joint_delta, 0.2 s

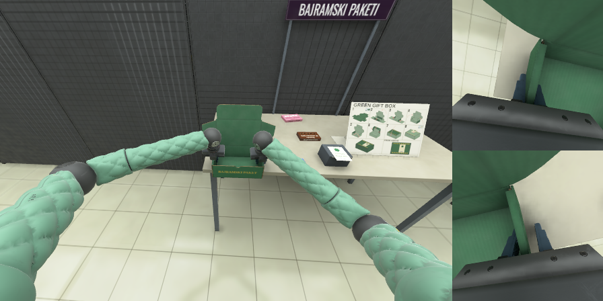R joints 37 34 -40 105 29 -101 45, 810 -247 23, 34 -16 -92, -13 -98 13, 30. L joints 68 27 -81 94 53 -80 61, 841 4 24, 33 -4 -94, -12 -99 0, 9. Torso joints 653. Base. Camera 142 -6 645, 78 -6 -62, -7 -100 0

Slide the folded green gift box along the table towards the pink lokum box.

R487503488496467534507499 L498502498503491508499496 T498 B500500500
